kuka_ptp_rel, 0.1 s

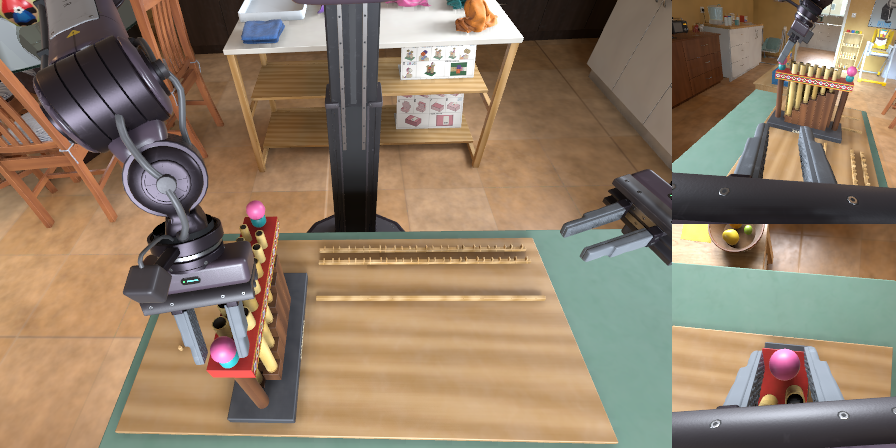R joints 77 26 -83 61 -60 -20 -74, 703 -151 263, 43 7 -90, 18 -98 1, 38. L joints 53 58 -70 58 -41 68 -152, 576 287 297, 26 -95 -18, -97 -26 0, 28. Torso joints 909. Base. Camera 858 8 662, -65 -6 -76, -3 100 -5

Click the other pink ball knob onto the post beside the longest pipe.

R: PTP_REL {A1 0.03, A2 0.05, A3 0.03, A4 0.07, A5 -0.08, A6 0.02, A7 0.03}
L: PTP_REL {A1 0.07, A2 -0.08, A3 -0.08, A4 -0.10, A5 -0.01, A6 0.01, A7 0.01}
